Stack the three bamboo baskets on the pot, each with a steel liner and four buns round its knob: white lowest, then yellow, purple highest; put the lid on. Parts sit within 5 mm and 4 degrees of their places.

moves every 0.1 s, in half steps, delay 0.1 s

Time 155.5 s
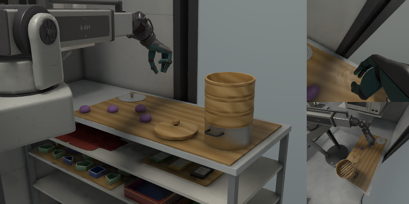C518 R503583609503600499581499559021t515529621i523565622m506565622r491531577l482532569e472530566

R452536588502464504500t500499501i500502500m500503501r500501500l500500501
R452536586502466504500r500500501
R452538586503466501500m500504501l500501502
R452536588503468501500
R452536588502470504500
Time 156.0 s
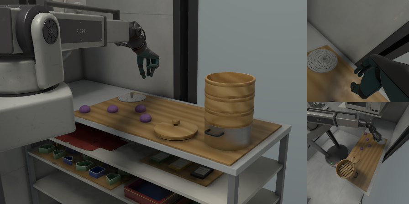C518 R489593634502600499557499582025t515528622i523568623m506568623r491531578l481532570e467539584

R452538588502470504500
R452538588501472502500
R453536585501476502500
R458534577501482502500
R466532564503486501500
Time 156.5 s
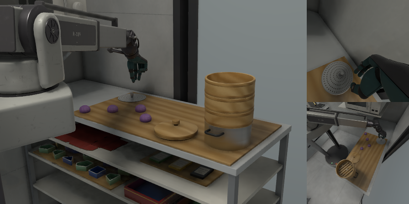C518 R475604657501600499535501594026t515527622i523568623m506568623r491531578l482533570e463548605

R481532540
R493530519
R498518505
hold
hold
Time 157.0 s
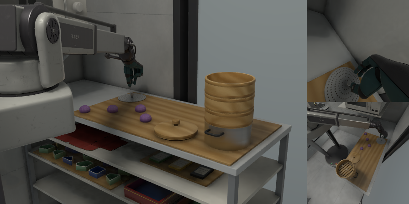C518 R470611665500600500531500595026t515527622i523568623m506568623r491531578l482533570e460555614

hold
hold
R503514497
R505530496
R503540497
R503544497
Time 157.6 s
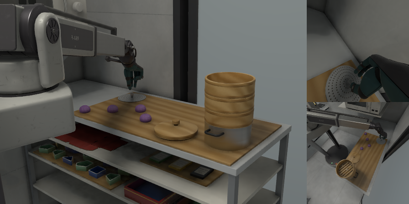C518 R471615665500600500531500595026t515527622i523568623m506568623r491531578l482533570e460558613

R501538497
R502526499
R502514499
hold
hold
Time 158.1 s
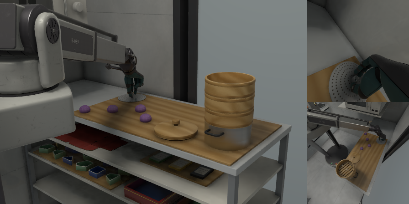C518 R471623664500600500531500595026t515527622i523568623m506568623r491531578l482533570e460566613

Rt500504500i500497500m500496500
Rt500506500i500496500m500495500
Ri500495500m500495500
Rt500505500i500495500m500495500
Rt500504500i500495499m500495500
Rt500504500i500495499m500495500
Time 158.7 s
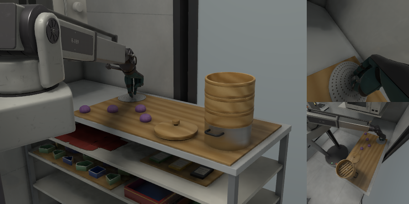C518 R471623664500600500531500595015t515533622i524563623m506562623r491531578l482533570e460566613

Rt500504500m500495500
Rt500501499i500503500m500499499
Rt500506497i500501500m500498498r500500498l501500500
Rt501511496i499498500m500496498r500499496l501499497
R502492499t500507498i499498500m500496499l502499496
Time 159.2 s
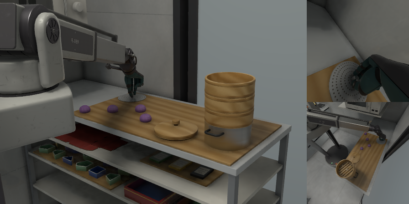C518 R471623664500600500531500595010t515535622i524562622m506559623r491531578l482533570e460566613

R502482499t500506498i499497499m500496498r500499496
R502472499t500506498m499495498r500499496l502499496
R502464499r500499496l501499496
R502462499t500508497i500496499r500499496
R502466499t500509497m500495498r500499496l501500496
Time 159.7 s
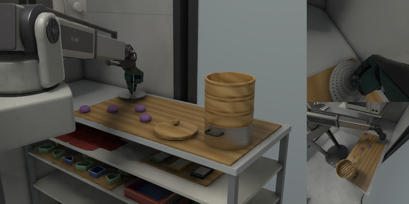C518 R471617664500600500531500595008t516537622i523562622m506558623r492530573l483531564e460561613

R502478499t500510496i499495499r500499496
Rr500499496l501500497
Ri499494499m500495498r500499496l500500497
Rr500500496
hold
